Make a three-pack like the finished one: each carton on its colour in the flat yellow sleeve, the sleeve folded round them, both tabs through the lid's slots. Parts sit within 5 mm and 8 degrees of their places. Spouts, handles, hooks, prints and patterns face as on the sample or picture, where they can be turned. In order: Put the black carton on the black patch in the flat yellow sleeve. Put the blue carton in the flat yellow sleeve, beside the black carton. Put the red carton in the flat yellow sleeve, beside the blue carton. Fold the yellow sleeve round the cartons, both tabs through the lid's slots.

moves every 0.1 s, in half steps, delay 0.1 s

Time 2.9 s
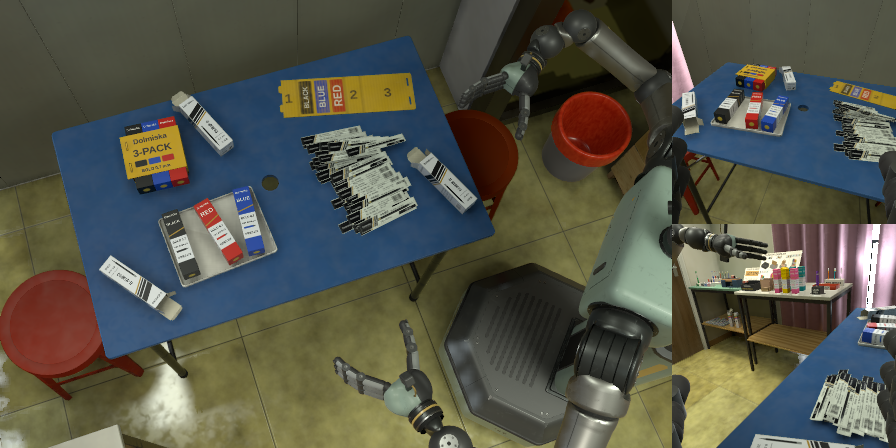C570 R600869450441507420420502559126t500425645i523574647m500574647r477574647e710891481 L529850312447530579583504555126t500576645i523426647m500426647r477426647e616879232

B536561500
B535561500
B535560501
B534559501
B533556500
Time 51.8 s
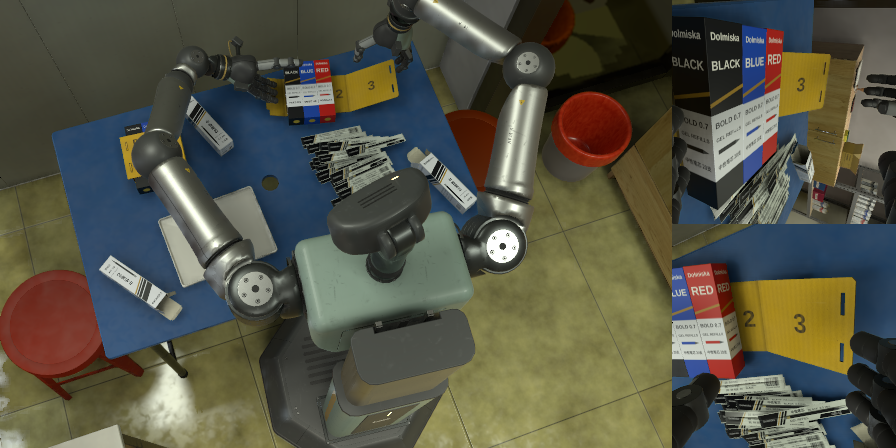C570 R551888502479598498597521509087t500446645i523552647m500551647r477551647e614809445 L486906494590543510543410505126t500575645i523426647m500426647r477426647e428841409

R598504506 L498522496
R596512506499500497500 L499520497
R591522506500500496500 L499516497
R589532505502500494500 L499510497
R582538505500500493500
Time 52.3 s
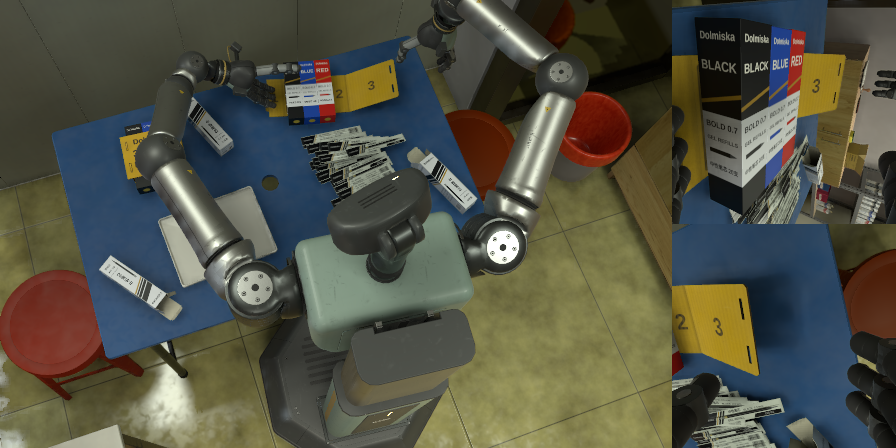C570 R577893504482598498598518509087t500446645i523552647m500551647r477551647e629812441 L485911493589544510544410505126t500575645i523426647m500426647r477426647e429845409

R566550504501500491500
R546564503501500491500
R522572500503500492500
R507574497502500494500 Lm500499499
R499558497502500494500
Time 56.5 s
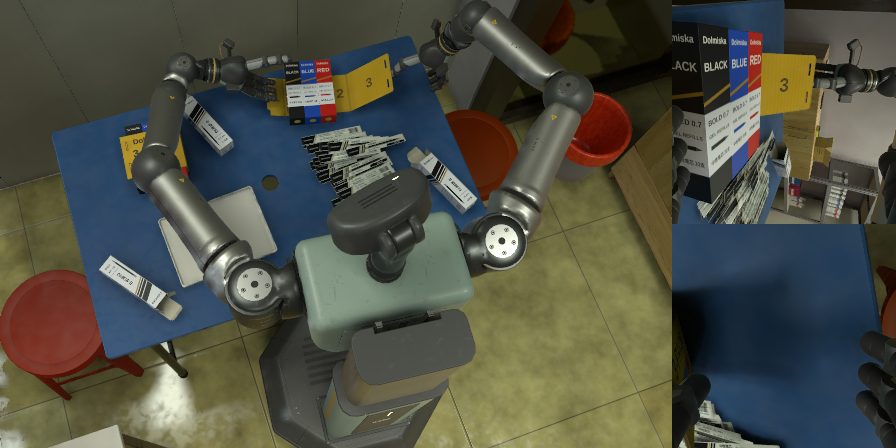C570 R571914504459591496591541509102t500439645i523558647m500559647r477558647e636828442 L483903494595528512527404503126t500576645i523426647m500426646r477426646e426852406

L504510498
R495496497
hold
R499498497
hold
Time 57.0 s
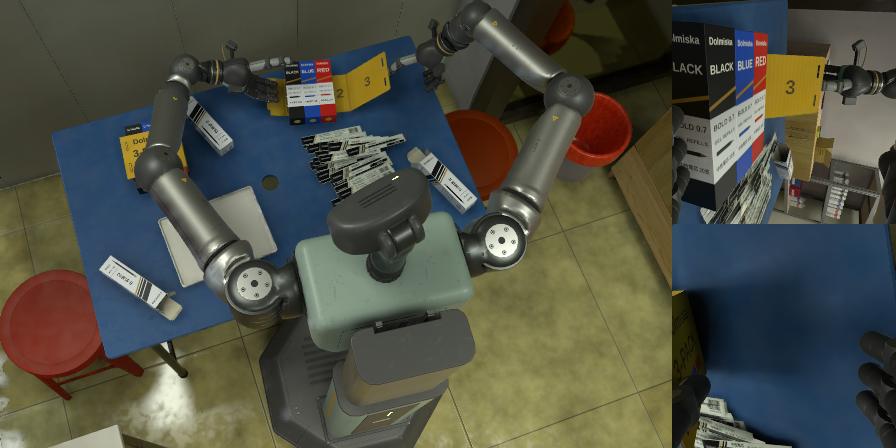C570 R568913504456590496589544509102t500439645i523558647m500559647r477558647e636829442 L484905494595528512527404503126t500576645i523426647m500426646r477426646e426854406

L499496497500500512500
L498496496498500522500
L497496498497500531500
L495504497496500536500e511424512
L495508497496500536500
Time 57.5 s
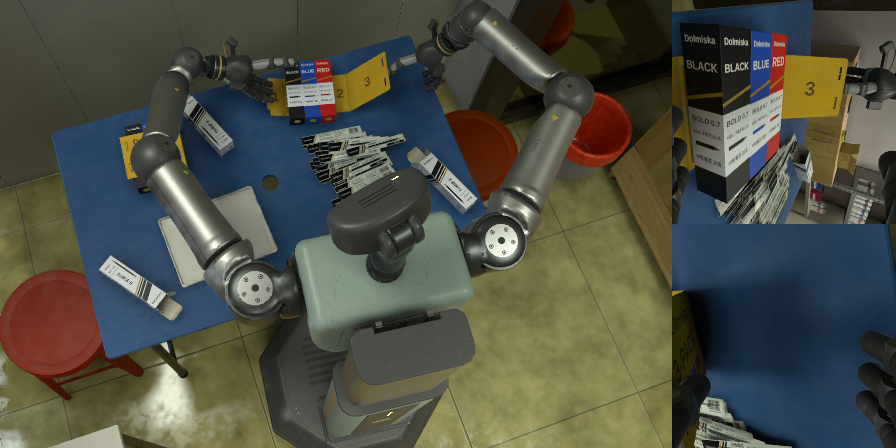C570 R569913504456590496589544509102t500439645i523558647m500559647r477558647e636829442 L483906494587548511547412505126t500576645i523426647m500426646r477426646e427838408

L496514495495500535500
L497516498497500531500e526454512
L499518497497500527500e520470510
L502520497498500518500
L506520499500500512500
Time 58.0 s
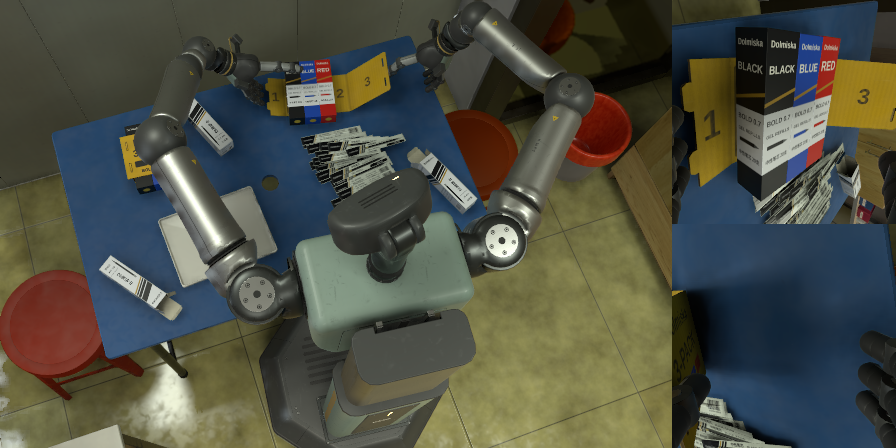C570 R569913504456590496589544509102t500439645i523558647m500559647r477558647e636829442 L482911494573568509568427508126t500576645i523426647m500426646r477426646e432826410

L504524498499500509500
L504520498498500506500
L504510498500500504500
hold
hold
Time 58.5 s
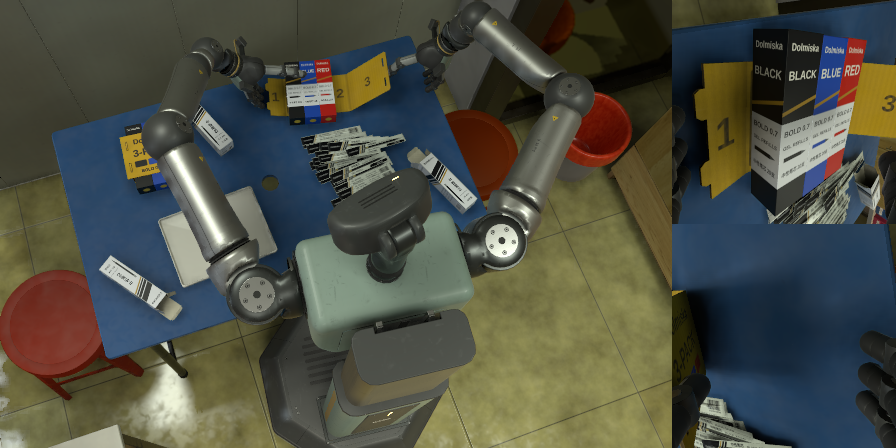C570 R569913504456590496589544509102t500439645i523558647m500559647r477558647e636829442 L483915494568572508572431508126t500576645i523427647m500426646r477426647e435825412

hold
L502500497i500499499e494514498
L506500499r500499500
L506500499499500497500
L504498498500500496500
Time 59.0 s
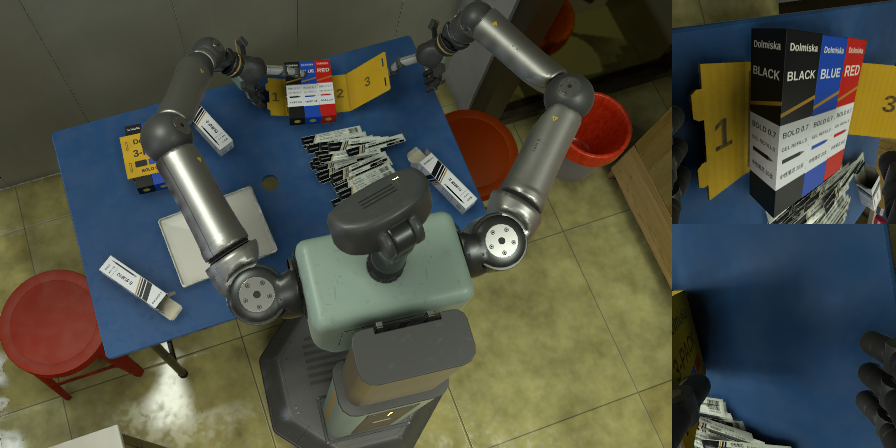C570 R569913504456590496589544509102t500439645i523558647m500559647r477558647e636829442 L484915494568572508572431509126t500576645i523426646m500426646r477426647e435826412

L499496497502500485500
L493494496503500476500e469554490
L486492496504500472500e463566484
L484492495504500467500e465574480
L484492495505500465500
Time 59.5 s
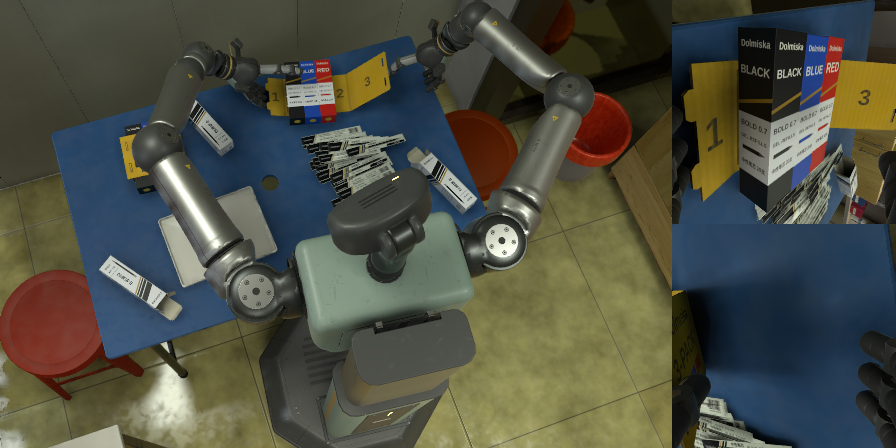C570 R568913504456590496589544509102t500439645i523558647m500559647r477558647e636829442 L482913494581558509557418507126t500576645i523426646m500426646r477426647e427837408

L483492496505500465500
L483492496505500465500i500500501
L484492495504500467500
L487492494504500472500
L492492497504500479500i500501500r500501500
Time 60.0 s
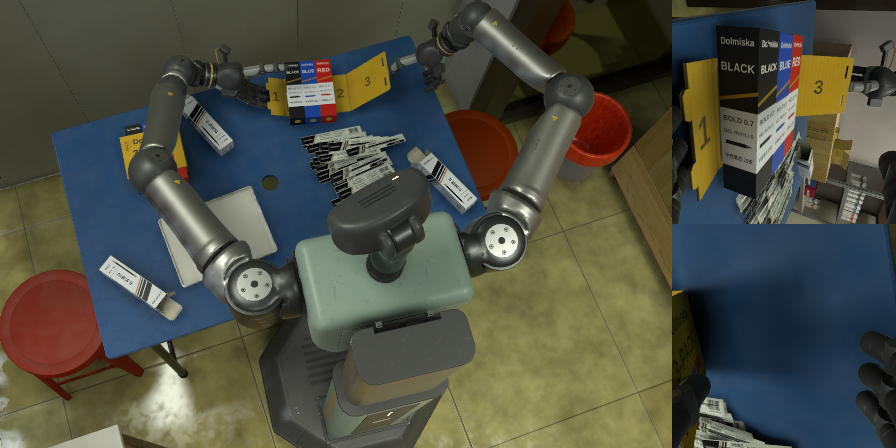C570 R568913504456590496589544509102t500439645i523558647m500559647r477558647e636829442 L478911493594532511531405504126t500576645i523425647m500426646r477425646e424854404

L499488497501500487500
L508482498
L513480499i500501500
L513480499
L515480498
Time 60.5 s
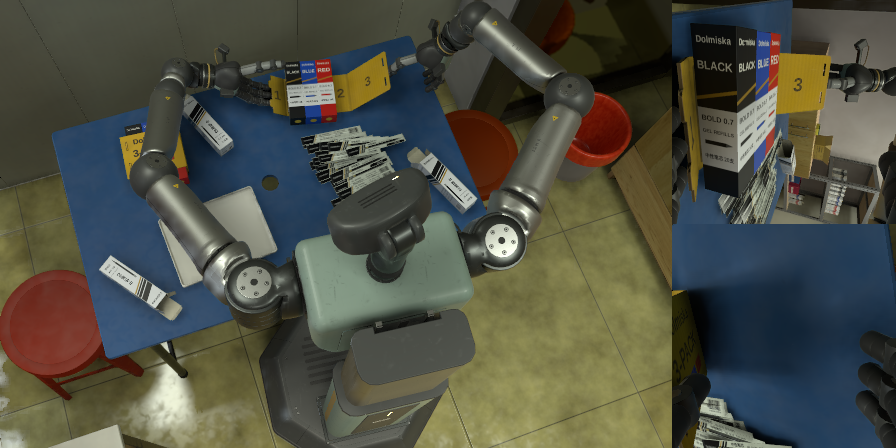C570 R568913504456590496589544509102t500439645i523558647m500559647r477558647e636829442 L480907493596526511526403503126t500576645i523425646m500426646r477425646e424855404

L515482498i500502501
L517486499r500502501
L516488501
L514494500
L511498498i500503501
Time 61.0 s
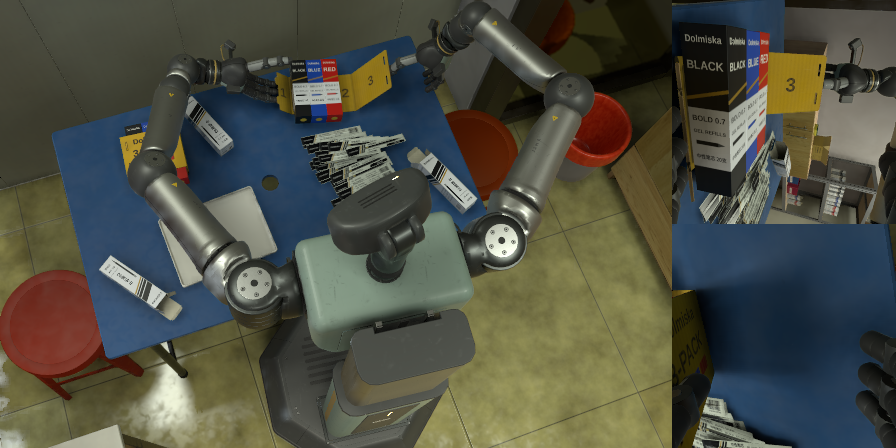C570 R569913504456590496589544509102t500439645i523558647m500559647r477558647e636829442 L484904494596526511526403503126t500576645i523425646m500426646r477425646e424853404

L507498497r500503501
hold
hold
Li500502501r500502501
R490496496499500502500
R470494495
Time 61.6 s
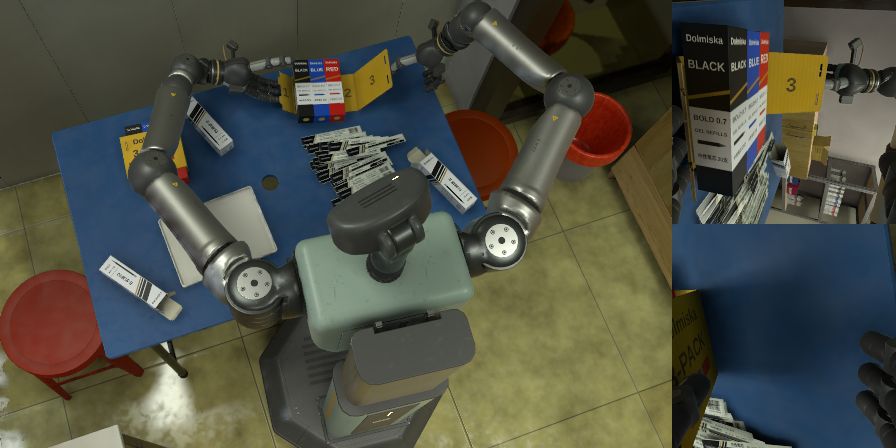C570 R568913504456590496589544509102t500439645i523558647m500559647r477558647e636829442 L485904494596526511526403503126t500576645i523426647m500426646r477426647e424853404

R450498492501500503500
R437508491
R434514491t500500499 Lr500501501
R439516492501500503500
R442518491500500504500
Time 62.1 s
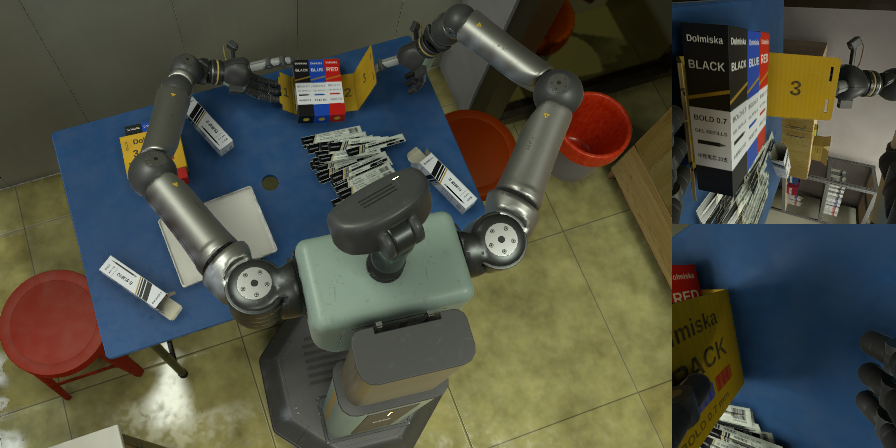C570 R553915503454589496589546509101t500440645i523558647m500559647r477558647e629831446 L485904494596526511526403503126t500576645i523426647m500426646r477426647e424853404

R446516492500500507500t500498500
R452512493t500498500
R455508493 Lr500502500
R455504493 L502498497
R457500494 L504498498
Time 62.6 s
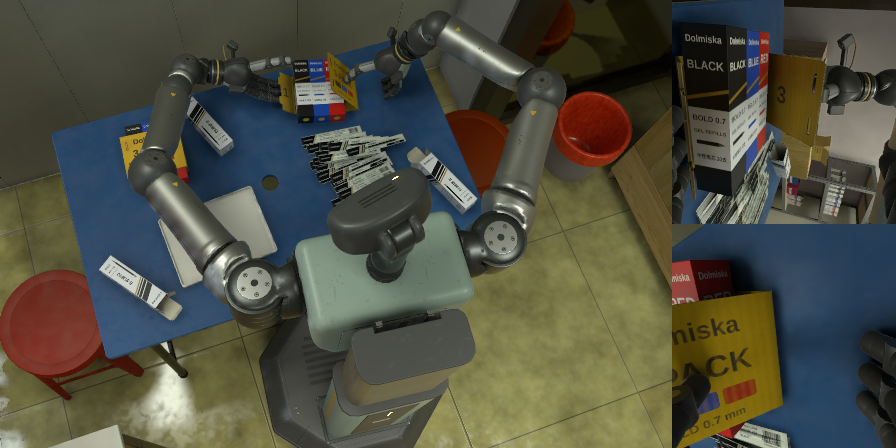C570 R540919501451587495587549508102t500439645i523558647m500559647r477558647e622835449 L485904494596526511526403503126t500576645i523426647m500426646r477426647e424853404

R461500494 L506496499r500501500
R465500495 L510496499
R468498494 L513496499
R468498494 L515496498i500501500
R470498495 L515498498
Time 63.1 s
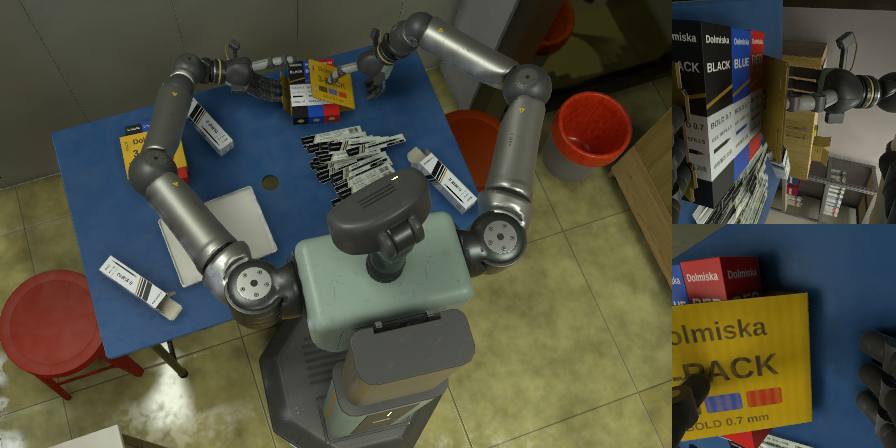C570 R529919500451587495587549508102t500439645i523558647m500559647r477558647e615836451 L487904494596526511526404503126t500576645i523427647m500426646r477427647e424853405

R470496495500500496500t500499501 L515500498
R470494495502500489500 L514500500
R472492496502500485500 L514502500r500499500
R473492494501500484500 L514502500
R471494493501500484500 L517504499
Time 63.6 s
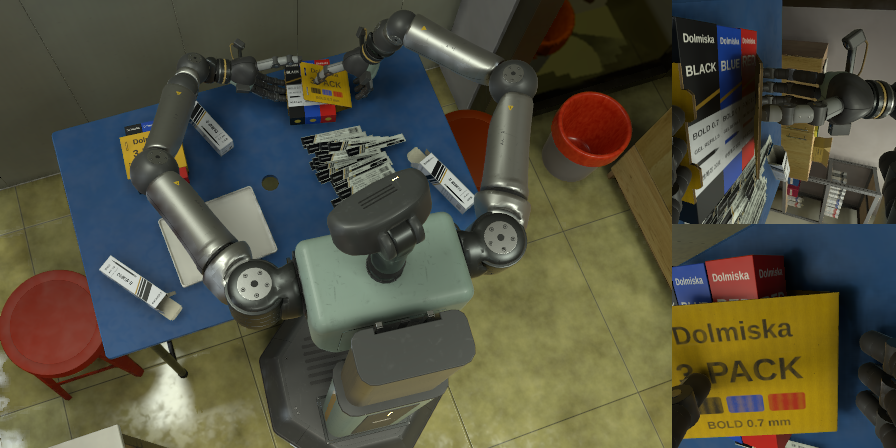C570 R522917500457590496590543509101t500440645i523558647m500559647r477558647e606832453 L489904495596527511527404503126t500576645i523427646m500426646r477426647e425852405

R473496494502500485500 Li500500501m500501501
R474498496501500487500 L515506498
R474498496t500497500 L515506498
R475498494500500493500t500497499m500499500r500499500
R478502493502500494500r500497500
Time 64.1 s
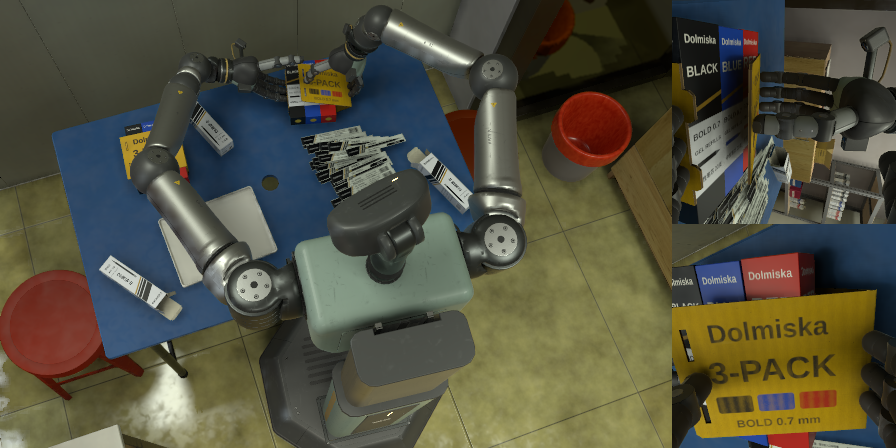C570 R516914499465593497593536508102t500442646i523560646m500561647r477561647e596829453 L490904495595528511528404503126t500576645i523426647m500425646r477426646e425852406

R482506495503498492500t500494498m500497500
R486508496500498493500t500492498r500495500
Rt500497500m500497501r500497501
Rt500501501i500495501m500495501r500495501 L515504498i500501500m500502501r500501501
Ri500496501m500496501r500496501
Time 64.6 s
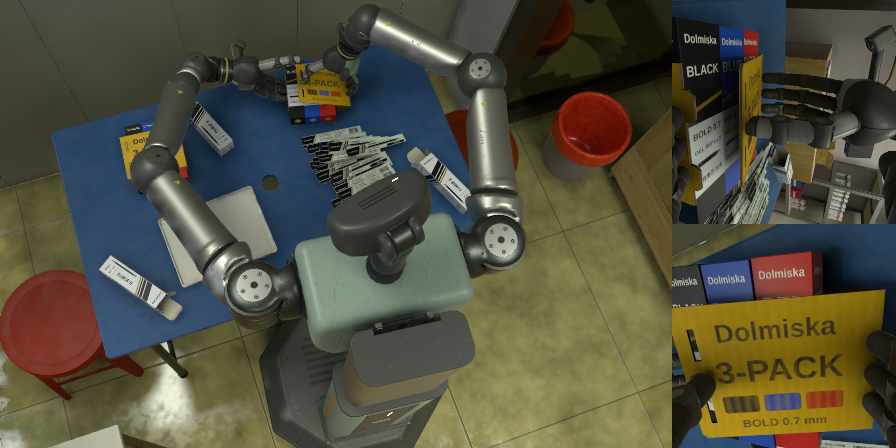C570 R514914499469595497595531509101t500444645i523562646m500563646r477563646e591828453 L490904495595529512529404503126t500576645i523426647m500425646r477426646e425852406

Ri500495501
Rt500501500m500495501
Rr500495501
Rt500502500 L514504497
R500506496t500501500 L505504496502500494500
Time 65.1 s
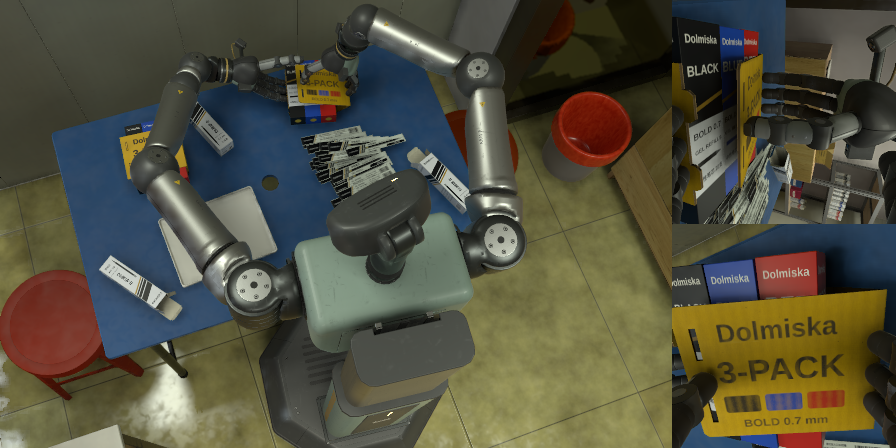C570 R514914499470595497595530509101t500444645i523563646m500563646r477563646e591828453 L490904495595529511528404503126t500576645i523426647m500426647r477426647e425852406

R505504496 L496504495r500501500
R508498498 L492502495
R513492499 L489500495
R522488500500500504500 Li500499500
R533488500500500507500t500496500i500501500m500499500r500499500
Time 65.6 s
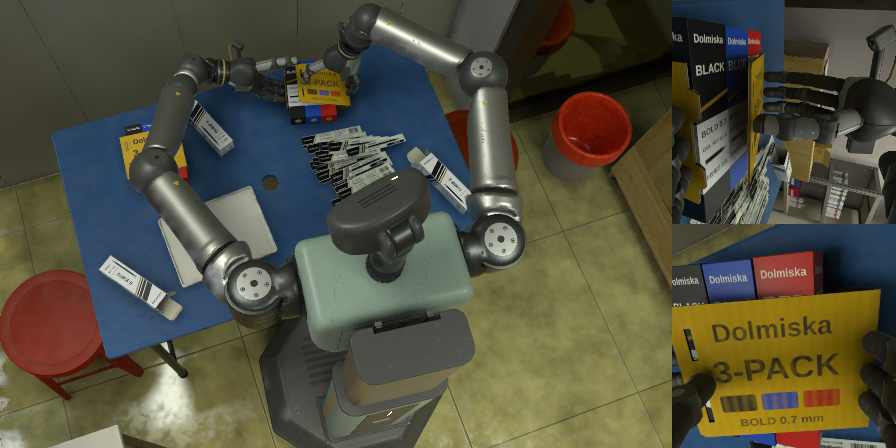C570 R516913499469595497595531509097t500444645i523558647m500559647r477559646e595828453 L488905494596527511527404503126t500576645i523427647m500427647r477427647e424853405

R539496501500500512500t500494499i500501500m500501500 Lr500499500
R542504501499500516500t500494499m500501500
R539514501497500519500t500495499r500501500 L501498498m500500499
R532520502498500518500t500499500
R524526499498500515500t500501500
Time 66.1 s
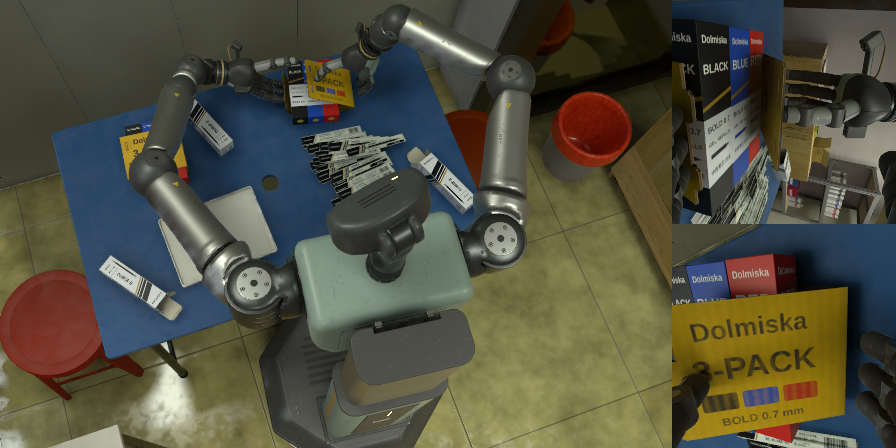C570 R526914500457590496590544508104t500438645i523559647m500559647r477558647e612832452 L488905494596526511526403503126t500576645i523425647m500426647r477426647e424854405

R515522498500500512500
R508514498500500507500
Rt500502501 Li500501500
Lm500500501
hold
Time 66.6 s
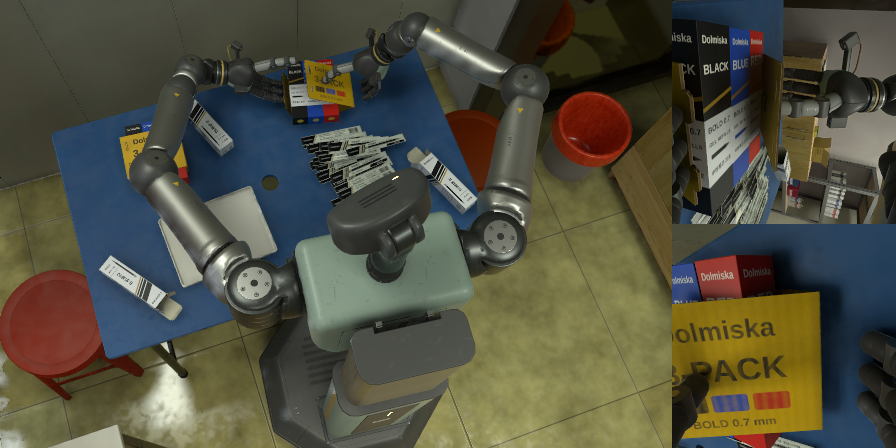C570 R528918500450587496586550508102t500439645i523559647m500559647r477559647e616836451 L488905494596526511526403503126t500576645i523426647m500426646r477425647e424854405

hold
Rt500501500
hold
L504498498
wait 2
Lm500501500
hold
R495500497 L504498498
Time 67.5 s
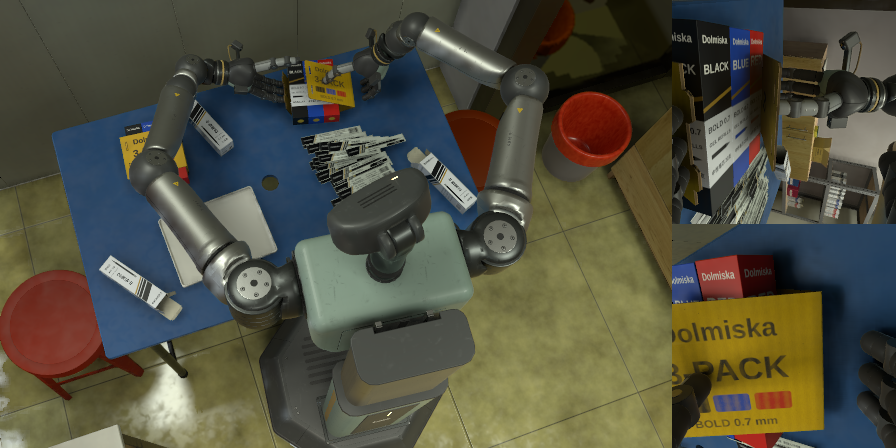C570 R528918500450587496586550508101t500440645i523559647m500559647r477559647e616836451 L488905494596526511526404503126t500576645i523426646m500426647r477425647e424854405

R482500495 L507498497
R473500494499500497500 L508498498
R468500494t500499499 L507498500
R467498496502500494500 L506498499
R470496495502500489500
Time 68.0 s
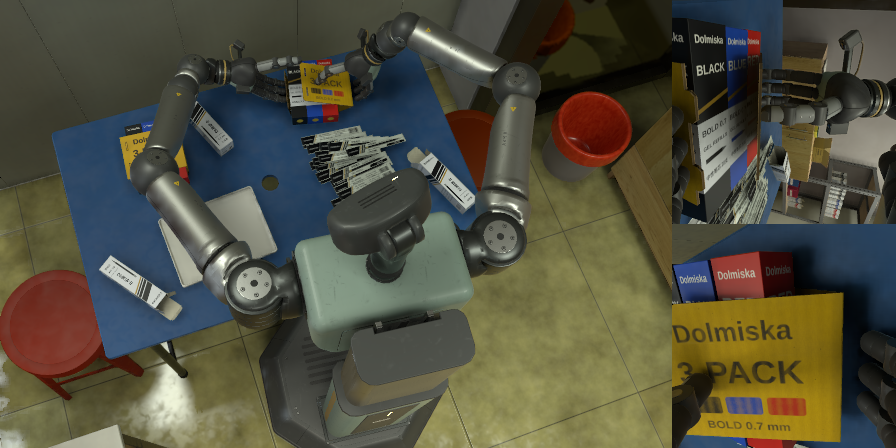C570 R522918500452588496587548508101t500441645i523559647m500559647r477559647e610836452 L489905495596526511526404503126t500576645i523426647m500426647r477426647e425853405

R473492494501500487500t500498500
R473492494501500487500t500498500 Lr500501500
R473490494502500485500t500498500
R474490496501500487500t500498500
R474488496502500489500i500499500m500499500 Lr500501500
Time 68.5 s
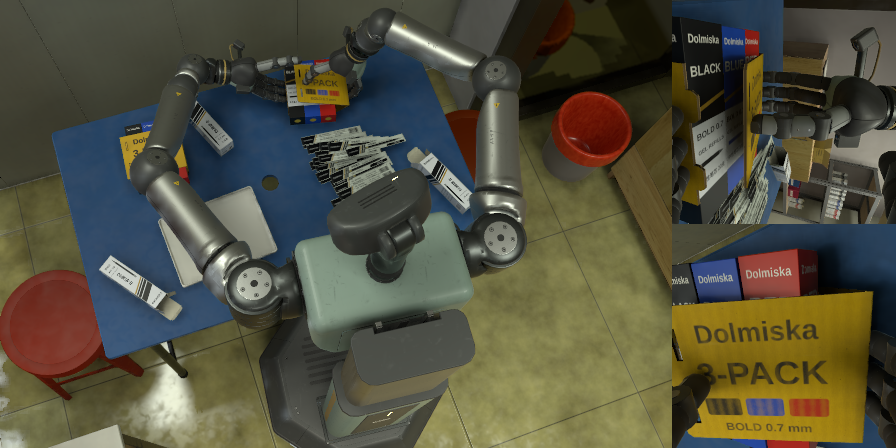C570 R515916499462592496592538509104t500439644i523560647m500560647r477560646e598831453 L489905495596527511527404503126t500576645i523426646m500426647r477426647e424853405

R479488496501500491500t500500501r500498500
R486492496501500491500m500498500
R492500497502500494500 L504498498
R497502498502500494500t500501500i500498500
Ri500499500r500498501 Lm500499500
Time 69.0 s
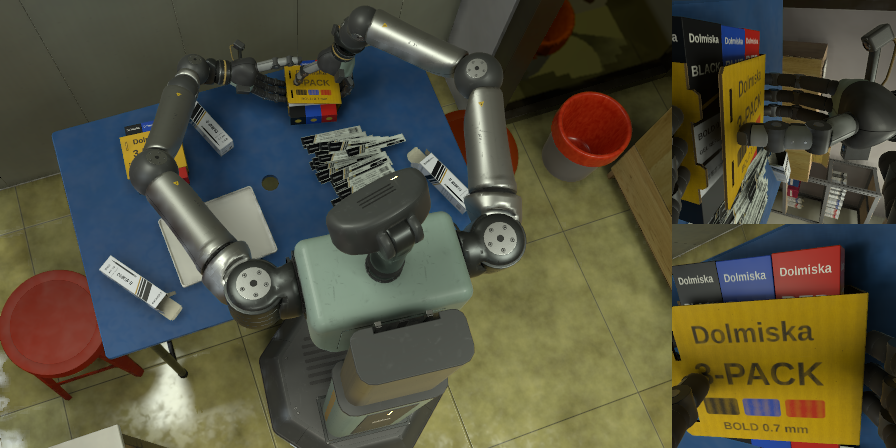C570 R511915499469595497595531509103t500439645i523559647m500559646r477559646e589829453 L489905495596526512526404503126t500576645i523426646m500426647r477426646e424853405

hold
R501498498
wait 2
R499500497r500498500
R497500498
R497498498 Lm500501500
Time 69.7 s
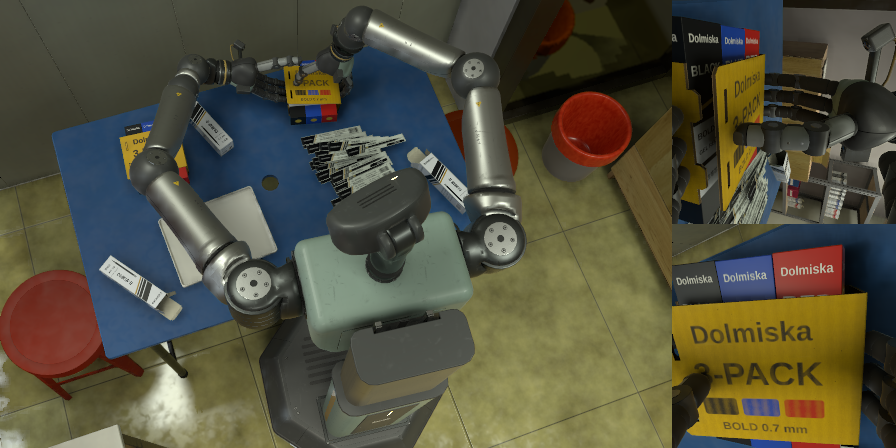C570 R511915499470595497595531509102t500439645i523559647m500559646r477559647e588829453 L489905495596526512526404503126t500576645i523426646m500425647r477426646e425853405

R497498498
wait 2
Li500501501
hold
R501500498
R499502497 Lr500500501
R497502498501500498500 Li500501500
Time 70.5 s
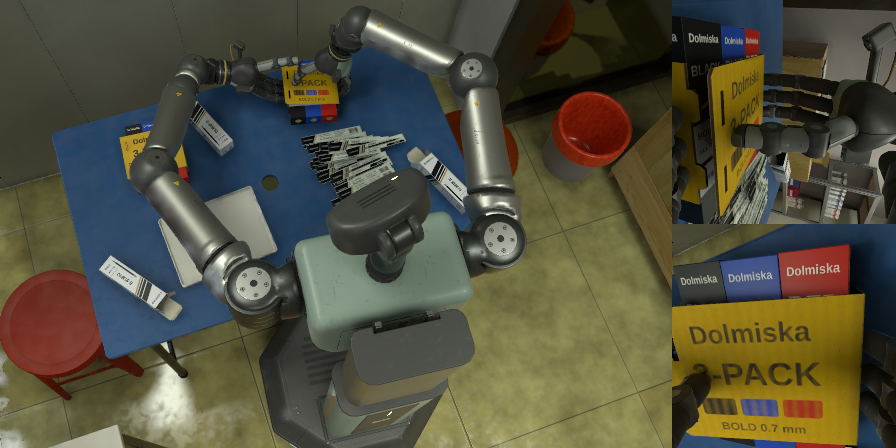C570 R510916499470595497595531509102t500439645i523559647m500559646r477559647e587829453 L489905495596526512526404503126t500576645i523426647m500426646r477426646e425853405

R497504498500500496500m500499501
R498504496 Lr500501500
R499504497502500497500
R501506498500500496500
R501504498500500496500m500499500
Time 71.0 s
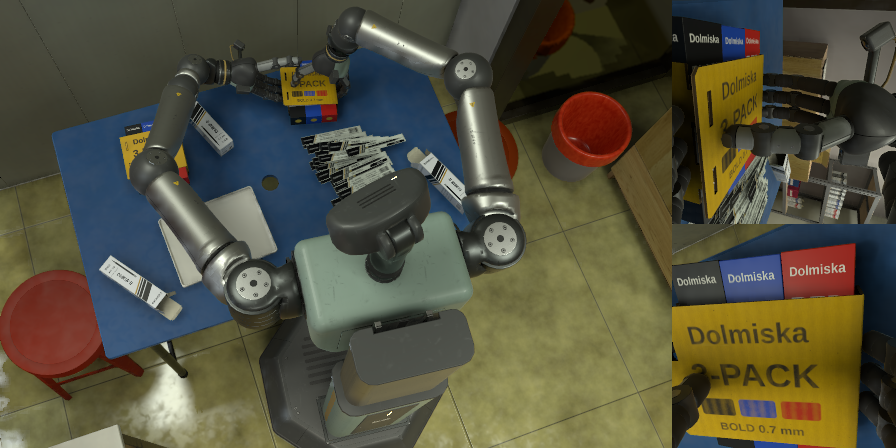C570 R509917499473596498596527509102t500439645i523559647m500559647r477559647e583829452 L489905495596526511526404503126t500576645i523426647m500426646r477426647e425853405

R499506497500500496500
R499506497
R501504498501500498500
hold
Li500501500
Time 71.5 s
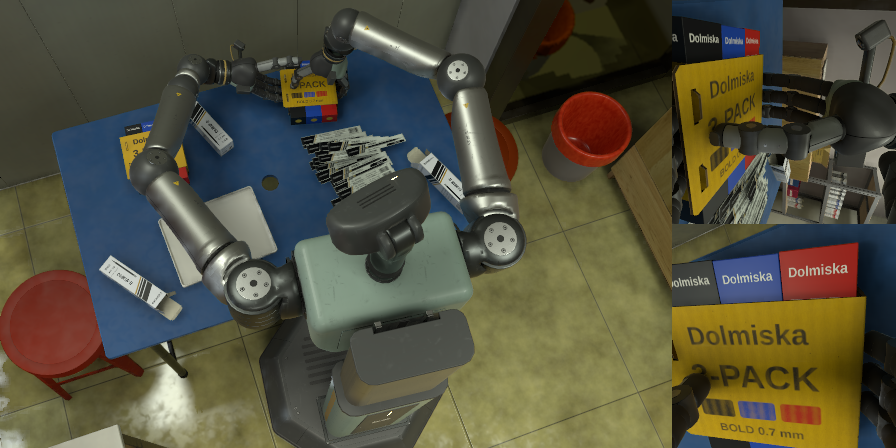C570 R509918499477597498597524509102t500439645i523559647m500559647r477559647e581829452 L489905495596526511526404503126t500576645i523426647m500426646r477426647e425853405

hold
Rm500499499 Lr500501499
L504500498
R501502498499500497500 L504502498
R501506498500500496500r500499501 L502502497r500500501
R502506497500500496500
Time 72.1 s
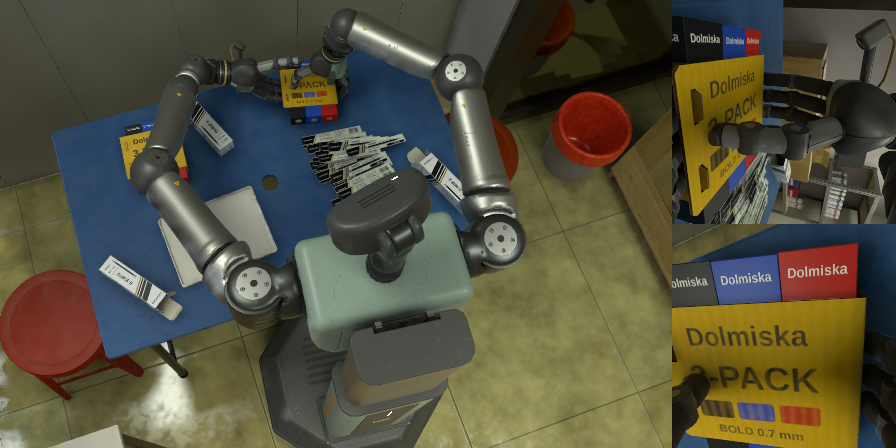C570 R509919499478597498597522510102t500439645i523559647m500558646r477559647e580829452 L489905495596526512526404503126t500576645i523426646m500426647r477427646e425854405

R504506498
Rm500500501 Lm500499500
R504502498
R504498498501500503500
R507494497500502504500t500502501r500500499
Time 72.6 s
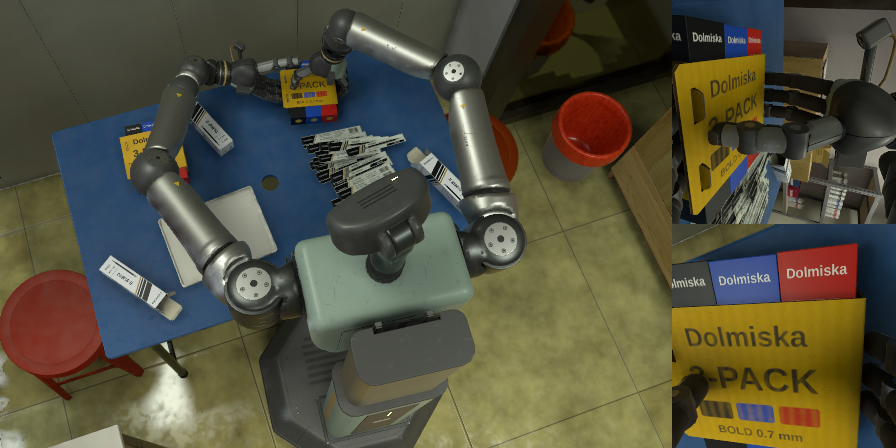C570 R509919499477597498597523510103t500439645i523559647m500559647r477559647e580829452 L489906494596526511526403503126t500576645i523427646m500425646r477426647e425854405

R507490497500502504500 Lm500501500
R504490498500500504500
Rt500499500 Li500499500
Rt500499500r500501500
hold
R504498498
R510492499500500504500 L497498498
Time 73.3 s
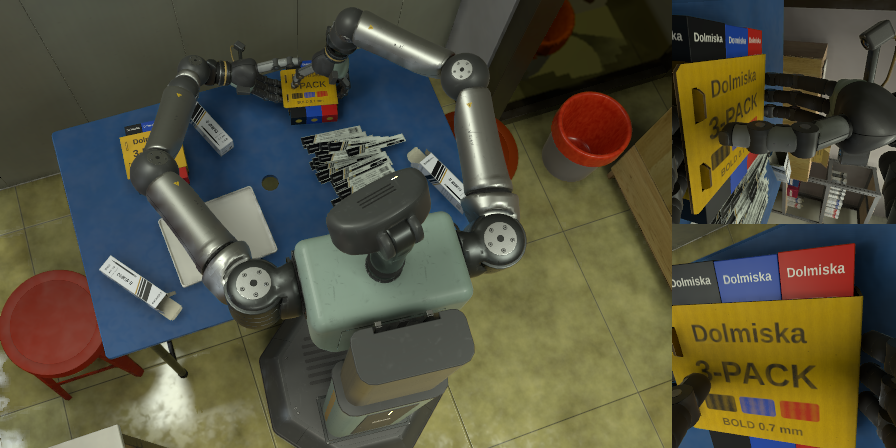C570 R509917499474597497596526509102t500439645i523559647m500558647r477559646e583829452 L489906494596526511526403503126t500576645i523426646m500426646r477426647e425854405

R522482500500500512500 L486498496
R533472500500500519500t500497500i500504500m500504500r500503500 L479494496500500504500
R539462501497500524500t500493500i500507500m500507500r500507500 L477490495498500506500
R546452503497500527500t500493500i500509500m500510500r500509500 L480478494500500512500
R551442502496500528500t500490500i500507501m500511500r500510500 L483466494497500519500
